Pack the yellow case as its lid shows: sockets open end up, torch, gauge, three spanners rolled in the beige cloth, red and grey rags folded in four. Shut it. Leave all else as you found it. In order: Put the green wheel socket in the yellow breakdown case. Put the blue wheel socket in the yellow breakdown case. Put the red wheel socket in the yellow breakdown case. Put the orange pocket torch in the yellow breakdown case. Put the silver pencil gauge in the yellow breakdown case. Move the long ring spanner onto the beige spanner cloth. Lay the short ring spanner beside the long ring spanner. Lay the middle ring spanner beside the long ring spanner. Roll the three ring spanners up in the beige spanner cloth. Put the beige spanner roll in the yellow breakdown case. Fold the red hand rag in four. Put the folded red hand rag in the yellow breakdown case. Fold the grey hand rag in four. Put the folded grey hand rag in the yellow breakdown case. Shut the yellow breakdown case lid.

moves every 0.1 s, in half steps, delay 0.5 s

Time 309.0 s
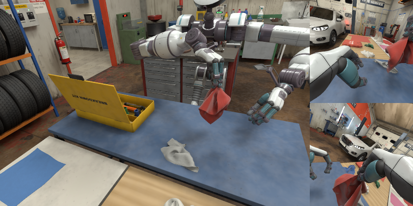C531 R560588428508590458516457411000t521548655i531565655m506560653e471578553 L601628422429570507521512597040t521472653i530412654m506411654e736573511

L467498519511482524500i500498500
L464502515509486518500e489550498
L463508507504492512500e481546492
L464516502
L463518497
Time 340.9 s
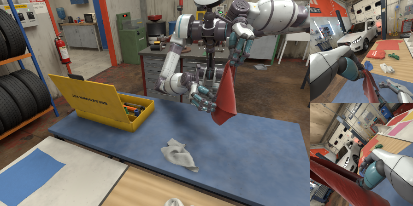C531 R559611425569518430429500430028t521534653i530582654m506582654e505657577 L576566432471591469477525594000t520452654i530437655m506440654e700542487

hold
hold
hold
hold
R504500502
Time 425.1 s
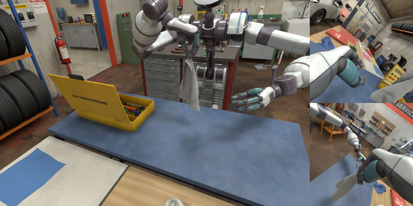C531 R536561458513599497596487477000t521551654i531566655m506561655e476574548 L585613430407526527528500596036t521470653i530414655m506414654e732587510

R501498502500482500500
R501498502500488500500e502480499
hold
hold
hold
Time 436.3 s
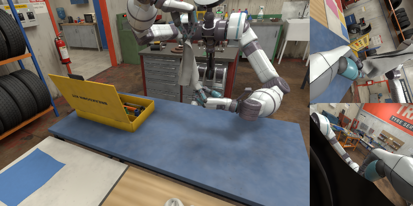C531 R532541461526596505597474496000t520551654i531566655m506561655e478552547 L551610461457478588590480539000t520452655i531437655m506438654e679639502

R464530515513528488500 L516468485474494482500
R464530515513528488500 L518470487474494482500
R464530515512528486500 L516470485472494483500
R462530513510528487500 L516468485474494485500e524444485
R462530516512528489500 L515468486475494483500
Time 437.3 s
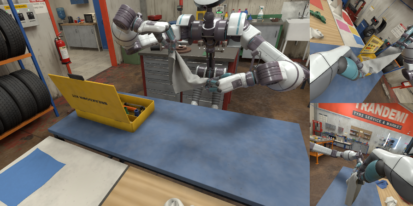C531 R513557468550586506572462443000t521551654i531566655m506561655e453574575 L560596452450534579577476559000t520452654i531437655m506438654e694610491

R480536507513528488500 L506470491474494485500
R491542502513528488500 L501470492475494483500
R499546496513528488500 L495472494474494482500
R502546493512528489500 L492472496474494482500
R502546493512528489500e487510542 L492472496474494482500
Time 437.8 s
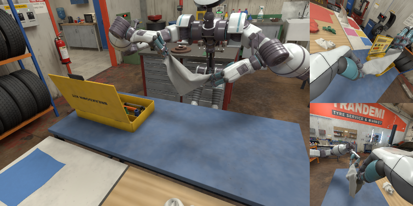C531 R505565472561580501551462423000t521551654i531566655m506560655e445580590 L563590448453559566570480568000t520452654i531437655m506438654e697599488

R502546496512528489500e487506542 L490472497474494482500
R504546495512528486500e489506538 L492472496472494483500
R504546495510528487500 L492472496472494483500
R504546495512528489500 L492472496474492482500
R504546495512528489500 L490474497475492483500
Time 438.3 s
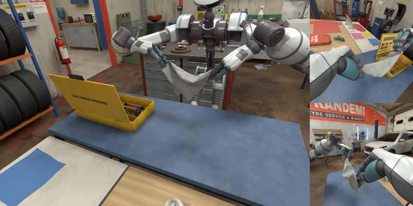C531 R505576470568573494527468409000t521551654i531566655m506560655e441585601 L563583446461578548564486576000t520452654i531437655m506438654e695589484

R505548494513530488500 L490474497475494483500e479462488
R505548494513530488500 L492476496474494482500e479462488
R506544495512528489500 L492472496474494482500e476462488
R504548495513528490500 L490476497474494482500
R504544495513528490500 L489474496474494482500
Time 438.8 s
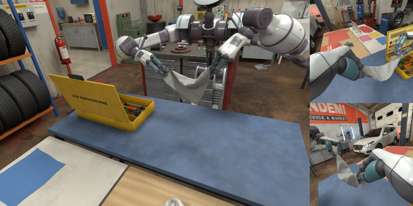C531 R506586469573567485503475403000t521551654i531566655m506560655e439586609 L561578444470591528558494581000t520451654i531437655m506438654e691582481

R504544495513528488500 L490476497474494482500
R505544496513526488500 L490478497475494483500
R505540496510524490500e500498503 L490480497478496487500
R505530496508520494500 L493484498483496490500
R502518496505514496500 L499492498490498493500
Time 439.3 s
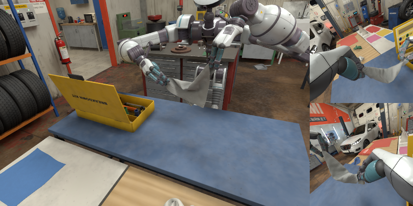C531 R507599467575561473474489404000t521551654i531566655m506560655e437584615 L559571442485599503553505585000t520451654i531437655m506438654e684571478

R503508498503506498500 L500496500494500495500
hold
L498500501500500500500
hold
L500500500
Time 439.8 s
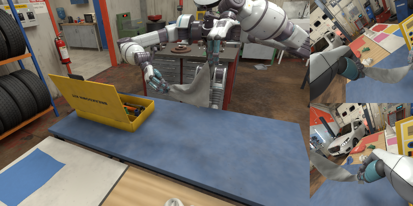C531 R508607465574557464457499410000t521551654i531566655m506560655e437583616 L558567441496599487551513585000t520451654i531437655m506438654e679566476

hold
hold
hold
hold
hold
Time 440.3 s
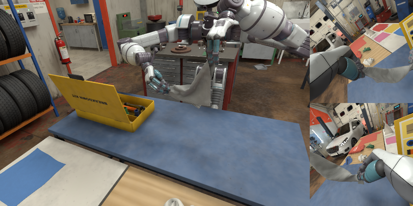C531 R508608465573557464456500410000t521551654i531566655m506560654e437584616 L558566440497599485551514585000t520451654i531437655m506438654e678566476

R500502500499502498500t502518494i499489496m501497498
R500504500498502497500t501502497i499502498m500509499
R502506499497504492500t500485499i499512499m500525502
R502506499494506489500t501484500i499520500m500520501
R504512499492506486500t501478500i500519500m500513500
R506514501490506483500t500488500i500511500m500507499
R507514500488508481500i500503500
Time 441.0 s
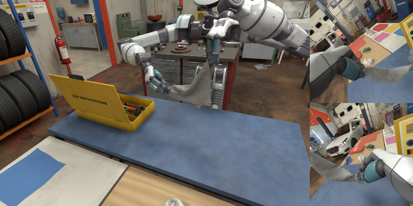C531 R508608465574556463455500411000t521551654i531566655m506562654e437585616 L558566440497599485551514585000t520451654i531437655m506438654e678566476

R507514500488510481500
R509514498490508483500
R508514497490508483500
R505512496491508484500t500501500
R504512499492506486500
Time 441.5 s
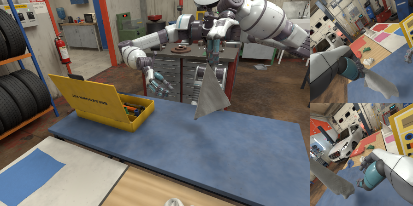C531 R509610465577545456451499413035t522530653i530587654m506584654e438590618 L558566440497599485551514585000t520451654i531437655m506438654e678566476

R503506500493504490500
hold
R500502500498502497500
hold
hold
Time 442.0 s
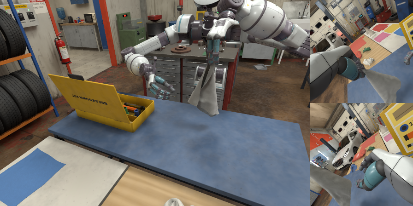C531 R511613464580529447444500417037t522530653i530587655m506586655e442607621 L558566440497599485551514585000t520451654i531437655m506438654e678566476

hold
hold
hold
hold
hold
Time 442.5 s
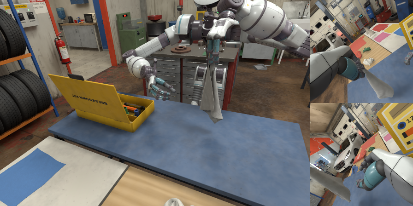C531 R511613464580525445443500418036t522530653i530587655m506586655e443611622 L558566440497599485551514585000t520451654i531437655m506438654e678566476

hold
hold
hold
hold
hold
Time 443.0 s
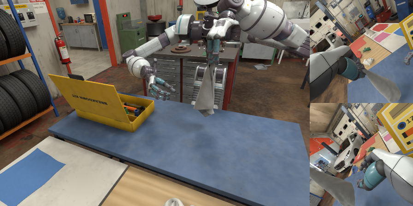C531 R511613464580525445443500418036t522530653i530587655m506586655e443611622 L558566440497599485551514585000t520451654i531437655m506438654e678566476

hold
hold
hold
hold
hold
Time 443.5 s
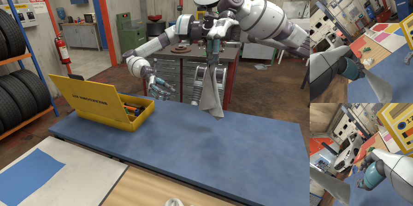C531 R511613464580525445443500418036t522530653i530587655m506586655e443611622 L558566440497599485551514585000t520451654i531437655m506438654e678566476

hold
hold
hold
hold
hold
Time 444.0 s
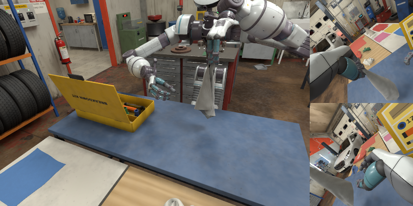C531 R511613464580525445443500418036t522530653i530587655m506586655e443611622 L558566440497599485551514585000t520451654i531437655m506438654e678566476

hold
hold
hold
hold
hold
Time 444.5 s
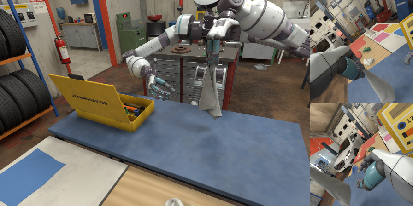C531 R511613464580525445443500418036t522530653i530587655m506586655e443611622 L558566440497599485551514585000t520451654i531437655m506438654e678566476

hold
hold
hold
hold
hold
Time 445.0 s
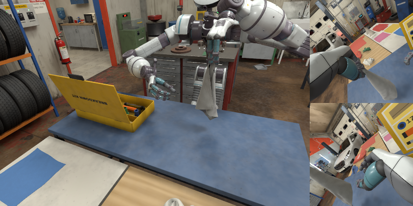C531 R511613464580525445443500418036t522530653i530587655m506586655e443611622 L558566440497599485551514585000t520451654i531437655m506438654e678566476

hold
hold
hold
hold
hold
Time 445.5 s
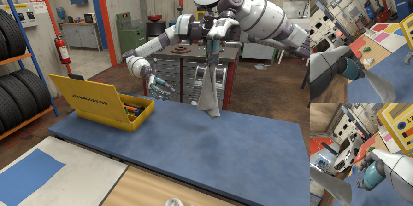C531 R511613464580525445443500418036t522530653i530587655m506586655e443611622 L558566440497599485551514585000t520451654i531437655m506438654e678566476

hold
hold
hold
hold
hold
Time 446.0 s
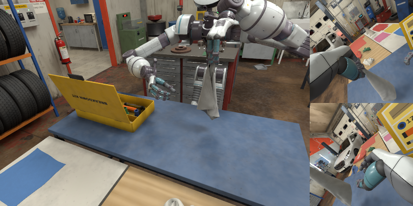C531 R511613464580525445443500418036t522530653i530587655m506586655e443611622 L558566440497599485551514585000t520451654i531437655m506438654e678566476

hold
hold
hold
hold
hold
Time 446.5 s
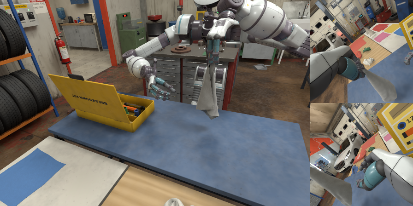C531 R511613464580525445443500418036t522530653i530587655m506586655e443611622 L558566440497599485551514585000t520451654i531437655m506438654e678566476

hold
hold
hold
hold
hold
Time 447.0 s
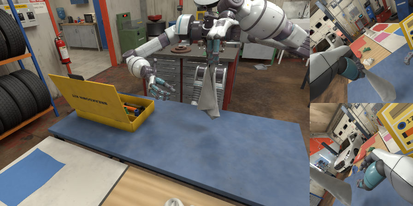C531 R511613464580525445443500418036t522530653i530587655m506586655e443611622 L558566440497599485551514585000t520451654i531437655m506438654e678566476

hold
hold
hold
hold
hold
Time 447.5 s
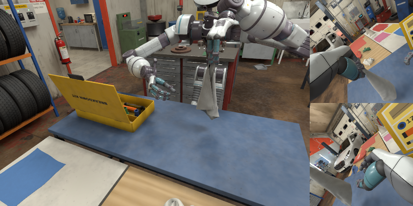C531 R511613464580525445443500418036t522530653i530587655m506586655e443611622 L558566440497599485551514585000t520451654i531437655m506438654e678566476

hold
hold
hold
hold
hold
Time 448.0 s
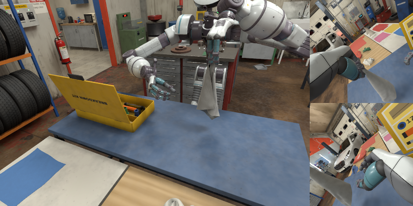C531 R511613464580525445443500418036t522530653i530587655m506586655e443611622 L558566440497599485551514585000t520451654i531437655m506438654e678566476

hold
hold
hold
hold
hold
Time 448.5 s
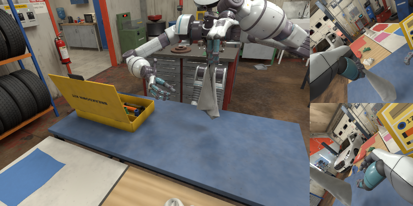C531 R511613464580525445443500418036t522530653i530587655m506586655e443611622 L558566440497599485551514585000t520451654i531437655m506438654e678566476

hold
hold
hold
hold
hold
hold
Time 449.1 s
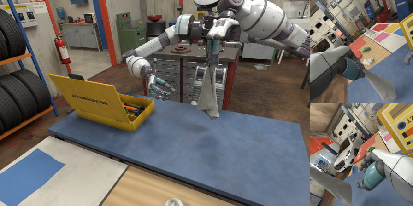C531 R511613464580525445443500418036t522530653i530587655m506586655e443611622 L558566440497599485551514585000t520451654i531437655m506438654e678566476

hold
L500500500500504500500
L500500500500510500500
L502500499500518500500
L502500499500526500500
L502500499501530502500
L502500499503532500500
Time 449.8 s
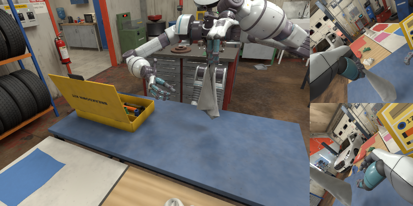C531 R511613464580525445443500418036t522530653i530587655m506586655e443611622 L558566440497599485551514585000t520451654i531437655m506438654e678566476

L502500499503534500500e519506506
L500500500501534502500
L502500499501534502500
L502500499501534502500
L500500497501534502500
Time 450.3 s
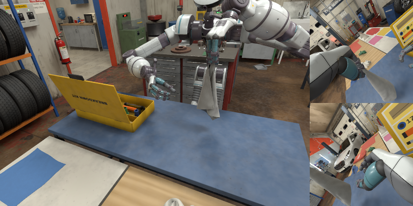C531 R511613464580525445443500418036t522530653i530587655m506586655e443611622 L558566440494599486567514573000t520451654i531437655m506438654e682568477

L500502497502532499500
L502500499502532499500
L500498500503534500500
L500500500501534502500
L500500497501534502500
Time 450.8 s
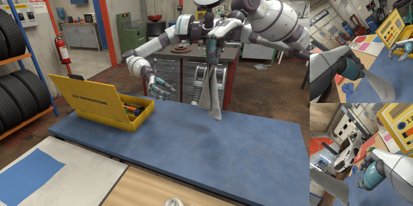C531 R511613464580525445443500418036t522530653i530587655m506586655e443611622 L558566440491599489584513552000t519451654i531437655m506437654e685570478

L500500497502532499500e485502496
L499500498502532499500
R500500500 L500500500502534499500
L500502500503534500500
L499500498503534500500
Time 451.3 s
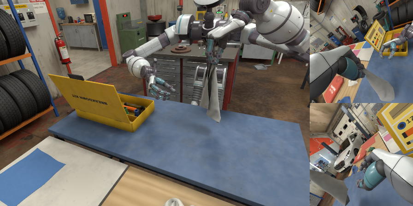C531 R511613464580525445443500418036t522530653i530587655m506586655e443611622 L558566440488599494597513522000t519451654i531437655m506437654e683573478

L500500497502532499500
L500502497502532499500
L500500500500534500500
L500500500500534500500e467492492
L499500498502534499500
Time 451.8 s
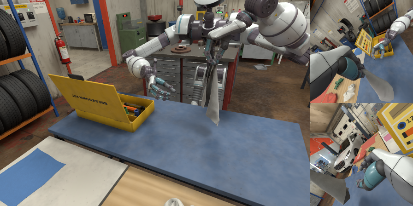C531 R511613464580525445443500418036t522530653i530587655m506586655e444611622 L558566440487599498599513496000t519450654i531438655m506437654e678574477

L499500498502532499500
L497500500502534499500
L499500498502534499500
L499500498502532499500
L499500498502530499500
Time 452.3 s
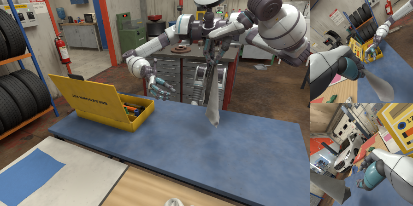C531 R511613464580525445443500418036t522530653i530587655m506586655e444611622 L558566440487599503592514464000t518450654i531438655m506437654e668574474

L500500500502530499500
L500500500500524500500
L500500500499514498500
L500500500499506498500
hold
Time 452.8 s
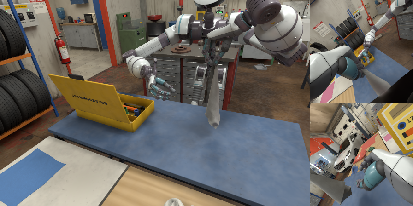C531 R511613464580525445443500418036t522530653i530587655m506586655e444611622 L558566440488599508578514439000t518450654i531438655m506437654e657573473

L500500500
hold
hold
hold
hold
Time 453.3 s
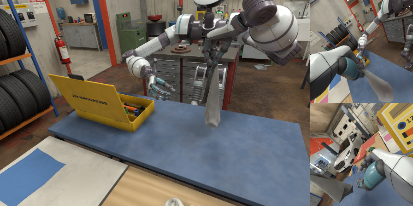C531 R511613464580525445443500418036t522530653i530587655m506586655e444611622 L558566440490599510568514428000t518450654i531438655m506437654e653571473

hold
hold
hold
hold
hold
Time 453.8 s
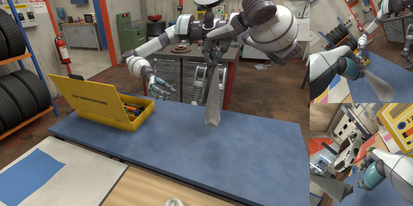C531 R511613464580525445443500418036t522530653i530587655m506586655e444611622 L558566440490599510569514429000t518450654i531438655m506437654e653571473

hold
R502500499500498500500t500502500i500498500m500498500 L501498502500504500500e502488499
R506500498502496499500t500501500i500499500m500499500 L501498502500508500500e502480499
R512500493500492497500t500505499i500497499m500498499 L501496504500514500500e500474500
R517500492499488496500t500501500i500499500m500498500 L502498506500520500500e494468499
R523500491499484496500t500502500i500499500m500499500 L502496506500524500500e493462500
R522498489498484497500t500507499i500496500m500498500 L502496506500524500500e490462500
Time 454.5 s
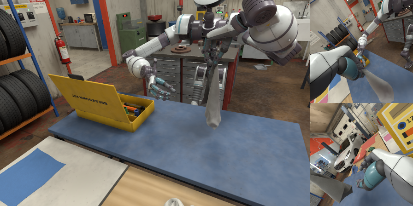C531 R511613464580525445443500418036t522530653i530587655m506586655e444611622 L558566440490599510569514429000t518450654i531438655m506437654e653571473

R524500489498484497500t499500500i500499500m500499500 L502498506500520500500e490470500
R521502492499486496500t500501500 L502498503500516500500
R511498494500488497500t500497501i500501500 L502496503500514500500
R510502493500490497500 L504498505502518499500e486482501
R514500492500486497500i500499500 L502496506500522500500
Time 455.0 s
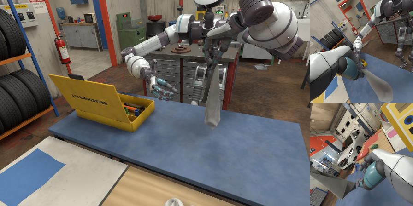C531 R515613462585523452450501413031t522533653i530584654m506584654e441603618 L559566441491599511558514420000t518450654i531438655m506436654e652564473

R521504492500482497500 L500496507499524498500e488460504
R522496489498482497500 L500494507499524498500e492438506
R524504489499482496500 L503494508499524498500e497422510
R524502489499482496500 L503496508500524500500e494418512
R523500488499482496500e515478469 L502496506500524500500e490412517
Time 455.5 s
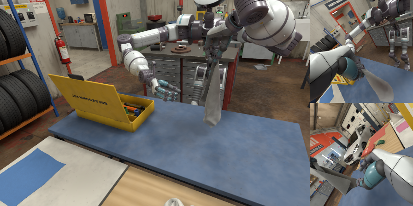C531 R519612460590519461461501408029t521534653i530583654m506583654e439575606 L559565442493599513544515412000t517450654i531438655m506436654e649559473

R524502489499482496500e525476449 L502496506500524500500e486410521
R524504489498482494500 L500496507500524500500e479406528
R525496487498482494500 L500494507500524500500e467396537
R524502489499484496500 L503498508500524500500e458394544
R520498490499486496500e518504467 L502498509497522500500e458408544
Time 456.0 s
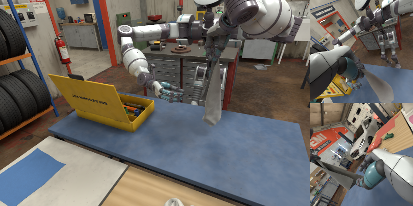C531 R525613459596515476476501403029t521533653i530582654m506583654e444560592 L560564444497599514524514404000t517450654i531439655m506436654e647544474

R515500494499488498500e510512480 L502498506497514500500e473442530
R510502497499492498500e504518489 L502502503
Re500512497
hold
hold
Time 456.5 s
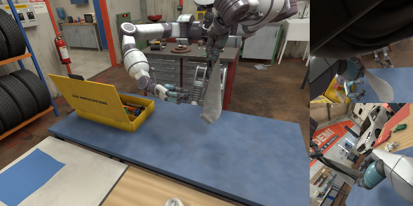C531 R532613456599510491491501400029t521533653i530582654m506583654e450556580 L561563446499599515503515401000t517449654i531439655m506436654e640520482

R500500500
hold
hold
hold
hold
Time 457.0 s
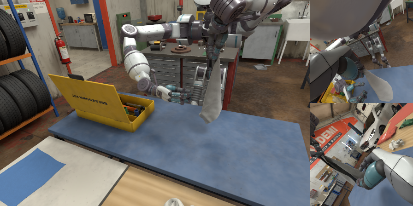C531 R534613456600509497497500400029t521533653i530582654m506583654e451558577 L562563447500599514497514401000t517449654i531439655m506436654e637512486

hold
hold
hold
hold
hold
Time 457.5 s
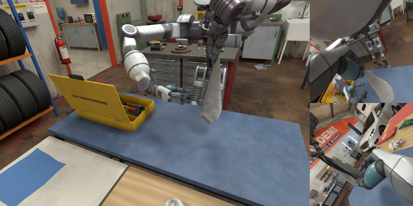C531 R534613456600509497497500400029t521533653i530582654m506583654e451558577 L561563447500599514497514401000t517449654i531439655m506436654e637512486

hold
hold
hold
hold
hold
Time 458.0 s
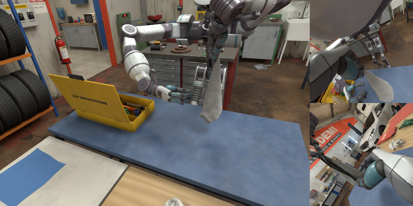C531 R534613456600509497497500400029t521533653i530582654m506583654e451558577 L561563447500599514497514401000t517449654i531439655m506436654e637512486

hold
hold
hold
hold
R503500500
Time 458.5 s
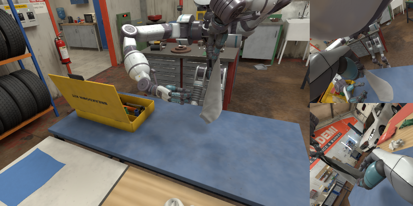C531 R534613456600509497497500400029t521533653i530582654m506583654e451558577 L561563447500599514497514401000t517449654i531439655m506436654e637512486

R508500501
R515502504
R522502506
R526502505
R528502507
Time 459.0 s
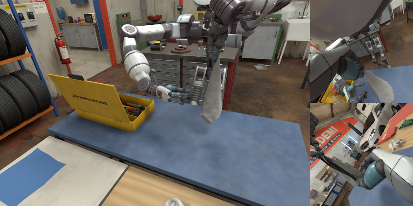C531 R534613456600509497497500400029t521533653i530582654m506583654e451558577 L561563447500599514497514401000t517449654i531439655m506436654e637512486

R528502507
R526502505
R528502504
R528502504
R530502503
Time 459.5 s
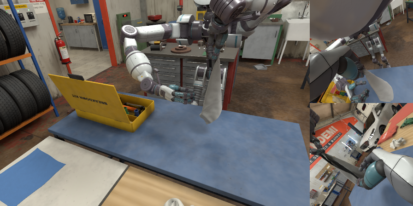C531 R540613457600509497497500400029t521533653i530582654m506583654e451560577 L561563447500599514497514401000t517449654i531439655m506436654e637512486

R528502501
R530502500
R527504500
R526504498
R524502499
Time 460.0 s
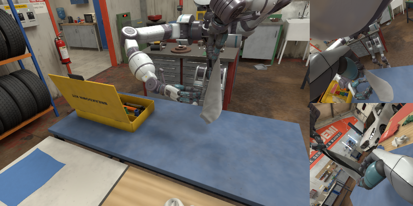C531 R547613458600509497497500400029t521533653i530582654m506583654e452562577 L561563447500599514497514401000t517449654i531439655m506436654e637512486

R520500500
R513502500
hold
hold
hold
